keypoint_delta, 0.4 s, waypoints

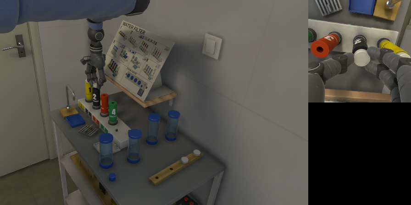R -244 623 1206, -2 100 2, -68 -3 74, 19, tips 0 -20 176, 15 22 178, -15 21 177. Base. Camera 814, 4 51 86, 100 -8 0

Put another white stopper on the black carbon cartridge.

R499509500503499497497499504t500498500i500502500m500502500 B500500500
